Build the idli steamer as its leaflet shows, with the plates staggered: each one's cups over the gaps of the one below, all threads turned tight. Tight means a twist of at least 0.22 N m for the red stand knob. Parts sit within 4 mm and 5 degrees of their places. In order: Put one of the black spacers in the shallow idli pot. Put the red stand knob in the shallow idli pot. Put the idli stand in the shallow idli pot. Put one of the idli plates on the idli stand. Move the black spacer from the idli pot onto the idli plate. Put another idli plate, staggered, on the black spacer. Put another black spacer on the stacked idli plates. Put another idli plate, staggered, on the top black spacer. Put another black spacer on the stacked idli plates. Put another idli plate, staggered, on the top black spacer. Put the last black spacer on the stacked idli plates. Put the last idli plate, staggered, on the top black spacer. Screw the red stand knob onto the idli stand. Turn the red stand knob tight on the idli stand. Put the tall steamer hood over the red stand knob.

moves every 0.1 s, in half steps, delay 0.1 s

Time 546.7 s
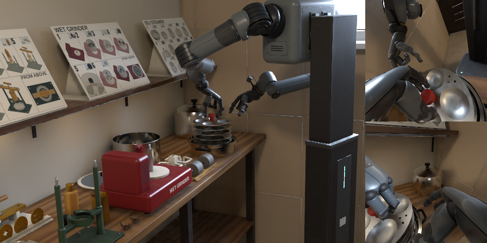C513 R562629832449582476467507594041t518503623i527587625m506535576r487540567e684576819 L532626817486599494410485459046t517485624i526422625m506422624r487460567e507548731

L502498500504420499500
L502500500502424500500
L502500500502426500500
L500500502502424500500
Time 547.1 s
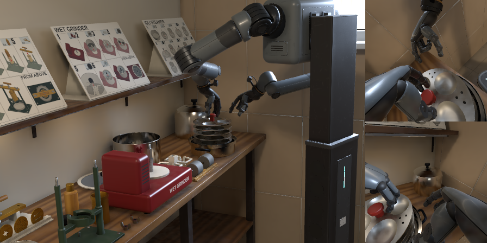C513 R562629832449582476467507594041t518503623i527587625m506535576r487540567e684576819 L532626817492599487450485415046t517485624i526422625m506422624r487460567e506551720

L500500500502420502500
L500500500502414502500e536552477
L500500500502410500500
L498502500502408500500
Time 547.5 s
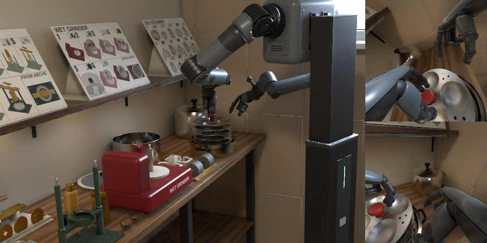C513 R562629832449582476467507594041t518503623i527587625m506535576r487540567e684576819 L532626817501599486510485402046t517485624i526422625m506422624r487460567e512561714

L500500500500406502500
L500500500500406502500e555552527
L500500500500406502500
L500500498500406502500
